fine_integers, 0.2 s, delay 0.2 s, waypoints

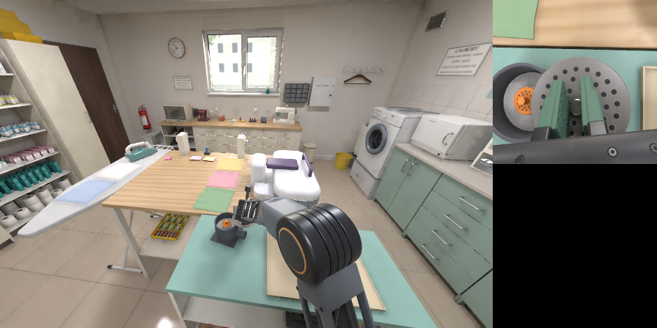R 586 247 147, 68 12 -73, 18 -98 1, 15. Base. Camera 31 177 707, 87 10 -48, 11 -99 0
58559,24653,14689,-28499,-2643,-11355,1517,0,0,0

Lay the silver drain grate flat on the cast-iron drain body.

58449,30117,14165,-28499,-2620,-11362,0,21,0,-1
